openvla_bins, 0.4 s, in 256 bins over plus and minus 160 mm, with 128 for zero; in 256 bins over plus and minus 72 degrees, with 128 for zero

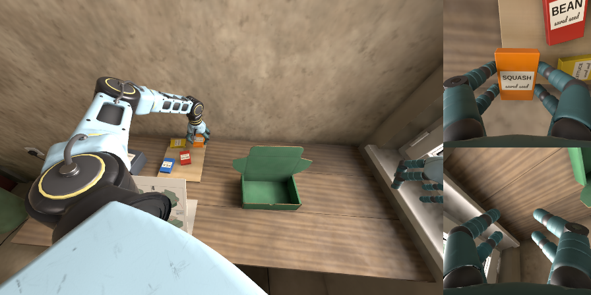R 500 101 428, 12 49 86, -80 -46 38, 44, tips 19 -30 131, 19 30 131, -19 30 131, -19 -30 131. L -116 -41 849, 1 58 81, -100 -5 4, 47, tips 19 31 131, 19 -31 131, -19 -32 131, -19 31 131. Base. Head 40 50. Camera 704, 0 -64 -77

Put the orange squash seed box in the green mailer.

128 128 128 128 128 128 101 128 128 128 128 128 128 128 128 128 128 128 128 155 184 62 128 127 127 73 128 128 128 128 128 128 128 128 128 128 128 128 128 128 128 128 128
